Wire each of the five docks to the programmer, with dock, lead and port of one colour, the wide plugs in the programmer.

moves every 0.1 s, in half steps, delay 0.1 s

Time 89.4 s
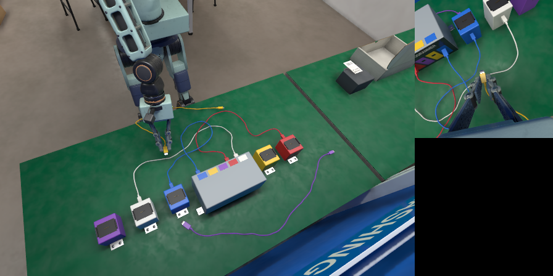C559 R478674342509593465403501476014e437537408

R607502503499480498500
R605504493500478500500
R596508484500480500500
R570512469499486498500
R539514458
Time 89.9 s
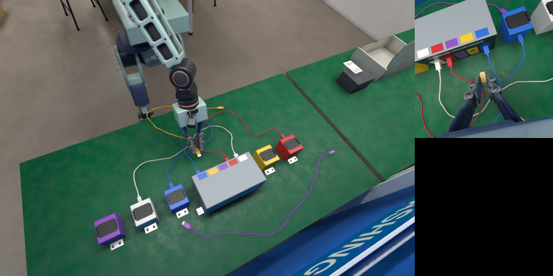C559 R506675341516593468409501458014e446544402

R518508463499498498500
R509504475
R506500485
R504500491
R503498494
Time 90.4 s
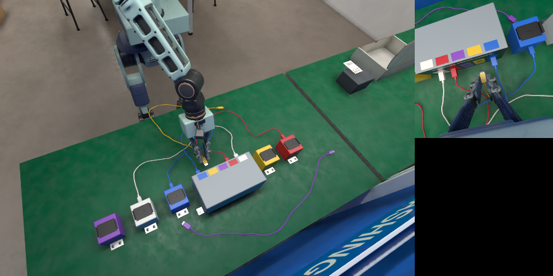C559 R510677334517593468410501457014e447552397

hold
R499500498
hold
hold
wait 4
R508500489498498501500
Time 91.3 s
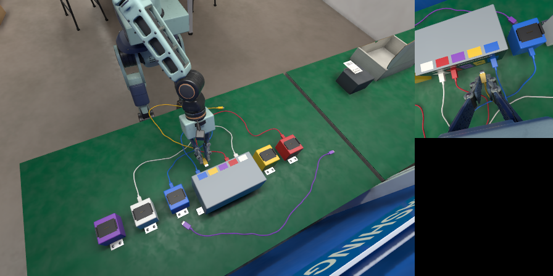C559 R511677333517593467410501457014e447552396

R511502478
R511504478
R508502482
R507498487
R504500491
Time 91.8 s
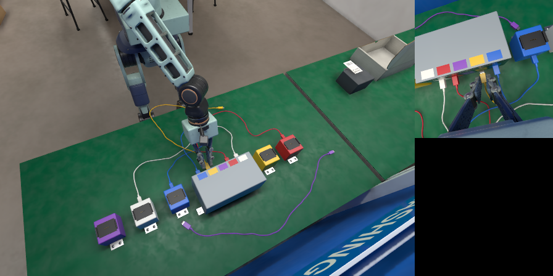C559 R513678329516593467410500456014e448556395

R505500488
R506498485
R510500481
R512500473
R516500466
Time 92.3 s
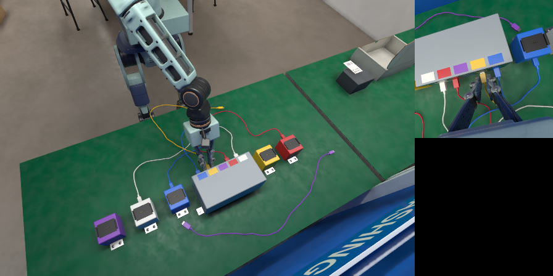C559 R514677327515594468410500456014e448558393

R517500461
R515500469
hold
R509500479
R504500491
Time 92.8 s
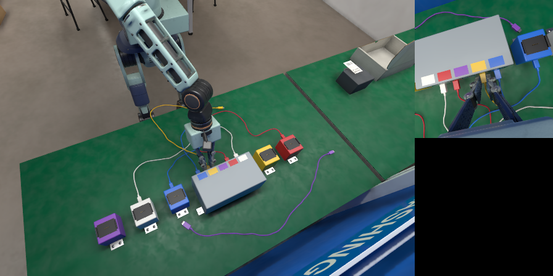C559 R514677326515594470410500456014e448560392

R501500497
R499500503
R499500503
hold
R499498503
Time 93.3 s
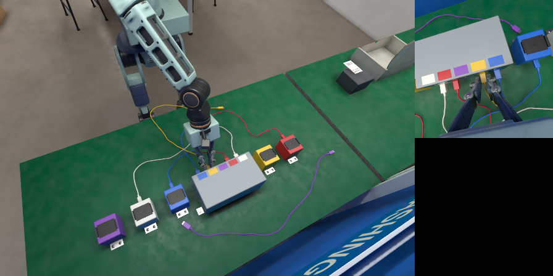C559 R514678326516593467410500456014e449558393

hold
hold
R497498504500500500513
hold
hold
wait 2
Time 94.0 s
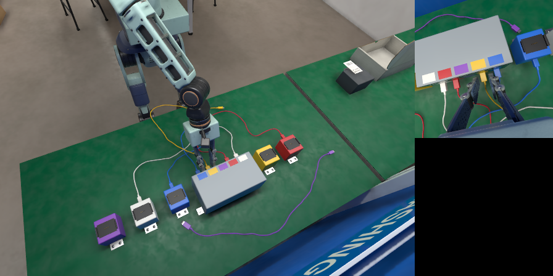C559 R514677327517593467410500456027e448557394

hold
R496484514
R491468530501496502500
R491464550501484502500
R494474565500472500500
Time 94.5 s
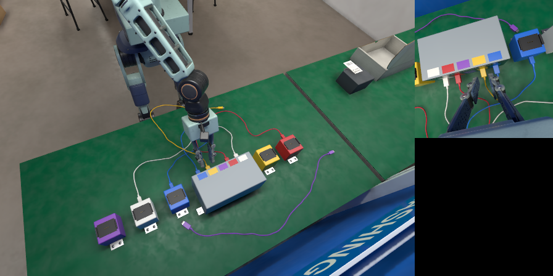C559 R513674330516593467411500455027e447553396

R498486572500466500500
R504496573501464502500
R508502573503464501500
R510504572502462499500
R507506571503462501500
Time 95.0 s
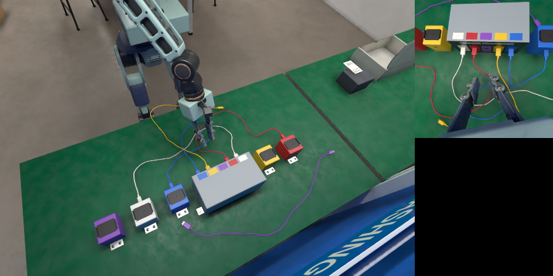C559 R513670349525593473429499430027e439545401

R509508570503464501500
R510508572500464500500
R508506573500464500500
R510506572503464501500
R509508570503464501500
